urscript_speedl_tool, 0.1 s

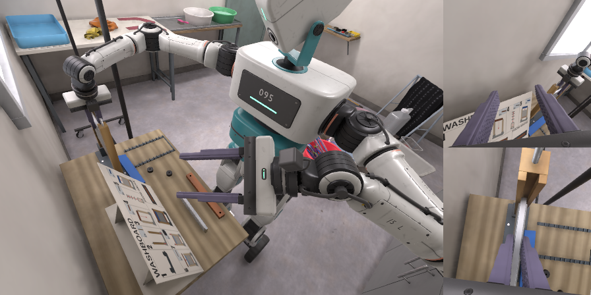R -414 577 640, -16 97 20, 78 0 63, 13. L -25 333 246, -91 38 19, -4 -52 85, 62. Base. Camera 832, 9 71 70, 99 -13 0

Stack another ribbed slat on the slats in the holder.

speedl(in_tool([0.000, 0.000, 0.000, 0.00, 0.00, 0.00]), a=5) # right
rq_move(199) # right
speedl(in_tool([0.000, 0.000, 0.000, 0.00, 0.00, 0.00]), a=5) # left
rq_move(132) # left
set_base([0.000, 0.000, 0.00])
